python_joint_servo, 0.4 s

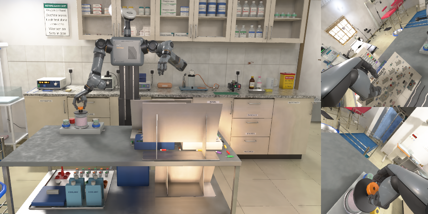R joints 21 11 -18 77 -18 -101 101, 572 -296 185, 1 1 -100, 9 -100 -1, 28, tips 16 24 123, 26 70 124, 6 68 124, -13 42 57. L joints 10 57 0 130 56 -83 21, 519 287 432, 1 0 -100, -95 30 -1, 12, tips 17 -27 123, 25 -66 125, 6 -44 75, -13 -40 67. Torso joints 907. Base. Camera 2462 217 656, -97 3 -24, 3 100 2
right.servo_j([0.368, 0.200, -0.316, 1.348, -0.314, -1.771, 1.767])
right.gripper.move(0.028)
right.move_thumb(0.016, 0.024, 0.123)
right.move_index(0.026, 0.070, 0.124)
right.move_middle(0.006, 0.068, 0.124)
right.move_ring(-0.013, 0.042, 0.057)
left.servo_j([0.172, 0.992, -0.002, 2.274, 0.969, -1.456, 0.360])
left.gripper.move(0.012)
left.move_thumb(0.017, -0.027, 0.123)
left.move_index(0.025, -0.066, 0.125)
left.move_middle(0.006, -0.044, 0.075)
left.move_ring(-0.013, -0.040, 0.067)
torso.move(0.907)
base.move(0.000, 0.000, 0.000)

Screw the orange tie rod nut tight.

right.servo_j([0.472, 0.124, -0.242, 1.185, -0.343, -1.886, 1.978])
right.gripper.move(0.013)
right.move_thumb(0.018, 0.036, 0.120)
right.move_index(0.025, 0.065, 0.123)
right.move_middle(0.006, 0.063, 0.122)
right.move_ring(-0.013, 0.041, 0.058)
left.servo_j([0.172, 0.992, -0.001, 2.275, 0.970, -1.456, 0.360])
left.move_middle(0.006, -0.044, 0.074)
left.move_ring(-0.013, -0.040, 0.066)
